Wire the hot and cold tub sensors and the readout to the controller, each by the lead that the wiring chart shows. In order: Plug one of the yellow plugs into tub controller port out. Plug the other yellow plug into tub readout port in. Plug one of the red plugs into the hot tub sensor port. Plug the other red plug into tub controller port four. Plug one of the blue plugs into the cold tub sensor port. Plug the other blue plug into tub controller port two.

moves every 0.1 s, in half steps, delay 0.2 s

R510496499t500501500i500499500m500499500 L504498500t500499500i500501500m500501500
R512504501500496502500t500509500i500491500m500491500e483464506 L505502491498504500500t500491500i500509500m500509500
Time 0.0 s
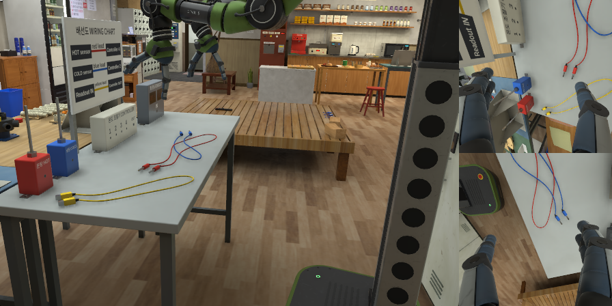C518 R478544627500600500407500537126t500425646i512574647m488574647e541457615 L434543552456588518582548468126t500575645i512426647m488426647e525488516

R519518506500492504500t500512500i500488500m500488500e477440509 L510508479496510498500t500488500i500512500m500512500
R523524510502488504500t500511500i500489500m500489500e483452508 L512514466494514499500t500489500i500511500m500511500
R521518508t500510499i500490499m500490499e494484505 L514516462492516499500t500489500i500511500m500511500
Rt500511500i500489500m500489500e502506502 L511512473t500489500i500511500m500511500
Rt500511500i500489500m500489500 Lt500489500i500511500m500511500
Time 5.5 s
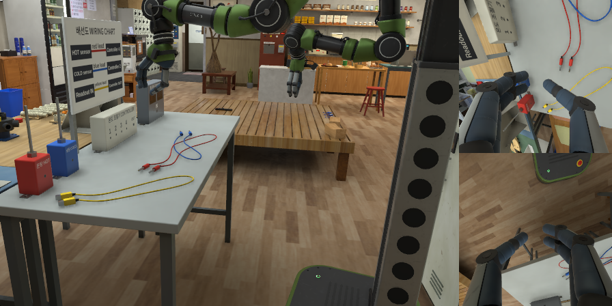C518 R570560639499600500454499411024t500479645i512520647m488520647e641511589 L436546546458589518579545458023t500521645i512480646m488480646e527490514

hold
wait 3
R504498498
hold
hold
hold
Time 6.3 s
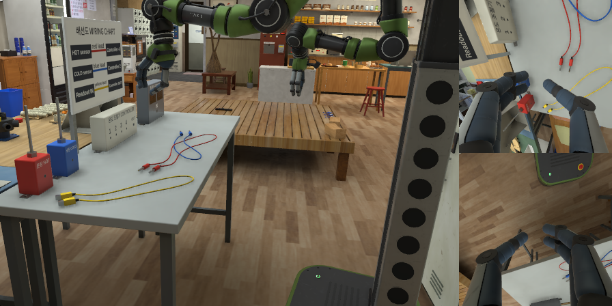C518 R572559639500600500454500411024t500479645i512520647m488520647e643510588 L436546546458589518579545458023t500521645i512480646m488480646e527490514

R481516512502504502500 L516516480495512494500
R461532528503508506500 L532534460491524491500
R439550545505512508500 L548550440487534487500
R428560554507514509500 L555552434485538488500
R420566557507516511500 L563554431485540488500
R418566559507516511500 L566552428484540486500
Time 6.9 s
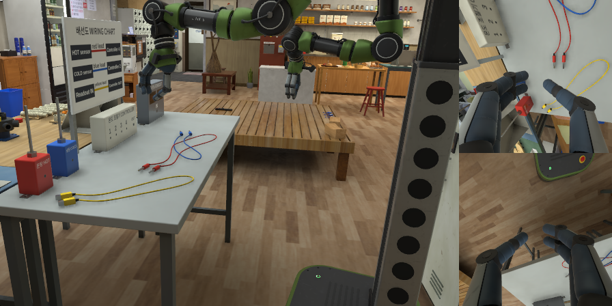C518 R566564643498600501451500413024t500479645i512520647m488520647e637511590 L441551541464591518575540447023t500521645i512480646m488480646e530492512

R422562557507516511500 L570548428482540486500
R428558554507514511500 L574542427482538486500
R437552547507514509500 L578538427482538486500
R444544540507512509500 L581534429480538484500
R453536533505510508500 L581530431480538484500
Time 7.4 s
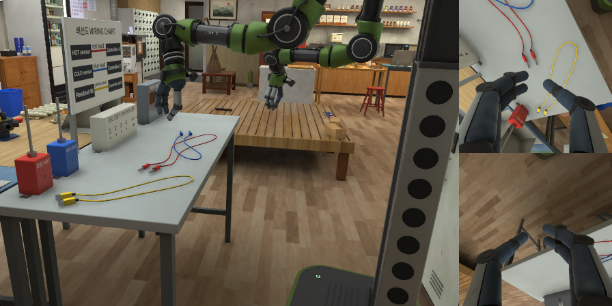C518 R548579656491599507441500420024t500479645i512520647m488520647e619512599 L456563525479597516558525423023t500521645i512480646m488480646e540500506

R465528526505508506500 L579528433482536484500
R478518517502504504500 L574524438484534486500
L566520444485530488500
L557516451487526489500
L546512463489520491500
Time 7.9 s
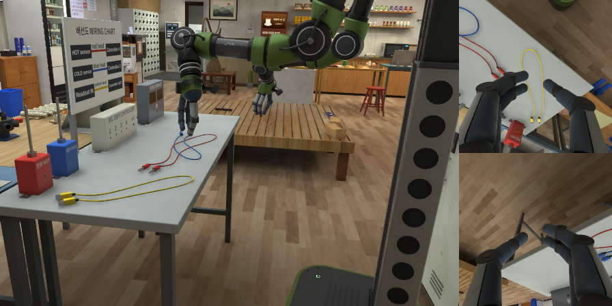C518 R538587664487598512435500424024t500479645i512520647m488520647e608510605 L473570509494600506535508407023t500521645i512480646m488480646e554507501

R502498500 L530508477493512495500
hold
hold
hold
hold
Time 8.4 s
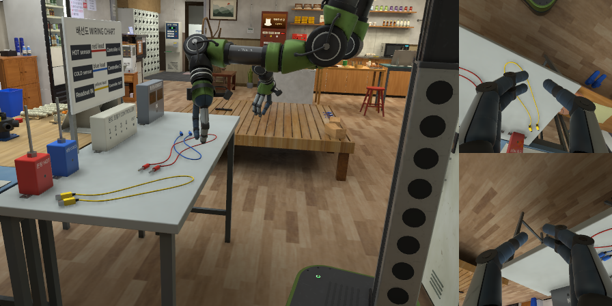C518 R538587664486598512435500424024t500479645i512520647m488520647e608510605 L482572502501600500522500402023t500521645i512480646m488480646e562509499

hold
B502501504
B506502515
B513505531
B520507547
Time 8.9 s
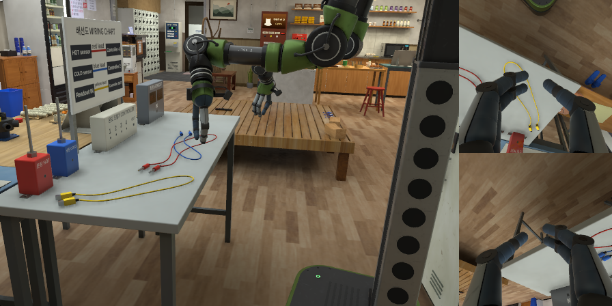C518 R537587664486598512435500424024t500479645i512520647m488520647e607510605 L482572501500600499523499403023t500521645i512480646m488480646e562509498

L496502496 B526510559
B529511567
B530512570
B529512569
B526511564
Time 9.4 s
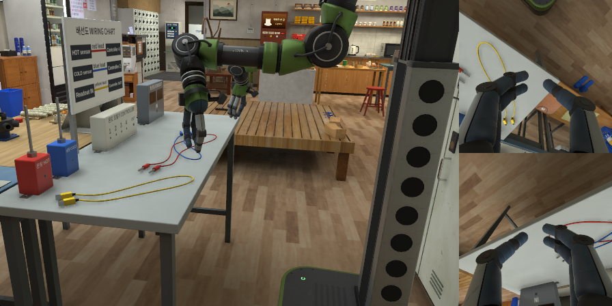C518 R504587646484598509450500414024t500479645i512520647m488520647e584510601 L479572477501600499539499408023t500521645i512480646m488480646e558509488

B522509555
B517507542
B511504526
B505501512
B505499512
